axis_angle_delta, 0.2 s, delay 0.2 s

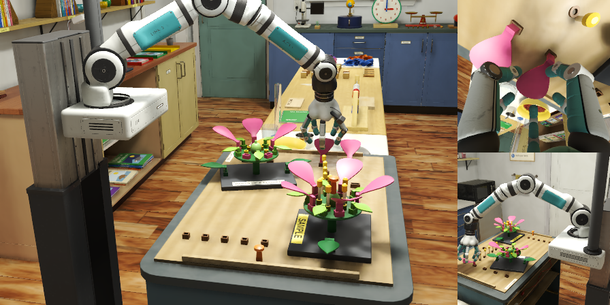R 668 303 91, 0 25 -97, -95 30 8, 75, tips 0 -45 147, 43 -14 147, 26 37 146, -27 36 147, -43 -14 146. Base. Camera 770 -1396 634, -23 92 -33, 97 23 -3

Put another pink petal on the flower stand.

position: 0.0 0.3 -1.2; rotation: 0.27 -0.58 -0.77 0.3; gripper: 7.5; thumb: 0.0 0.0 0.0; index: 0.0 0.0 0.0; middle: 0.0 0.0 0.0; ring: 0.0 0.0 0.0; little: 0.0 0.0 0.0
base: 0.0 0.0 0.0
